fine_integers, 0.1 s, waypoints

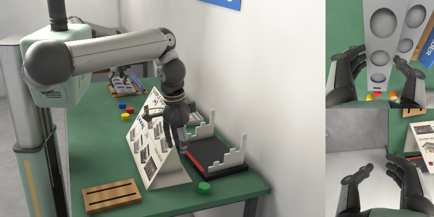R 499 -367 1132, 13 4 -99, -31 95 0, 29, tips 0 -24 145, 23 23 147, 0 22 147, -23 22 147. L 124 747 903, 0 1 -100, 94 35 0, 62, tips 0 41 145, 23 -38 147, 0 -38 146, -23 -38 147. Base. Camera 466 -1142 1617, -2 90 -43, 100 3 1
49855,-36704,113186,-4670,29715,290,2873,0,-2415,14505,2303,2261,14663,0,2227,14658,-2303,2250,14668,12433,74657,90283,-17808,-25791,-57,6220,0,4143,14484,2303,-3847,14651,0,-3847,14647,-2303,-3847,14666,0,0,0

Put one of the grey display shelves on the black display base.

49840,-36716,113280,-4590,29722,295,2953,0,-2458,14499,2303,2281,14659,0,2218,14650,-2303,2261,14662,16959,70150,90266,-17937,-25753,-39,4721,0,1552,13983,2303,-2449,14451,0,-2448,14446,-2303,-2465,14464,3,4,-3
